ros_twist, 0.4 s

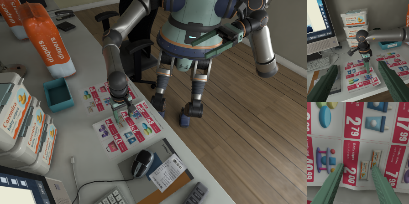R 546 -252 13, 0 0 -100, 69 -72 0, 52. L 398 17 317, 53 -79 -31, -84 -54 -6, 75. Camera 944 -69 645, -63 -8 -77, -18 98 4

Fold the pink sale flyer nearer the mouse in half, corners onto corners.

right_twist: {linear: {x: 0.022, y: 0.022, z: 0.030}, angular: {x: 0.00, y: 0.00, z: 0.00}}
right_gripper: {position: 0.072}
left_twist: {linear: {x: 0.026, y: -0.128, z: -0.174}, angular: {x: 0.17, y: 0.19, z: 0.17}}
left_gripper: {position: 0.048}
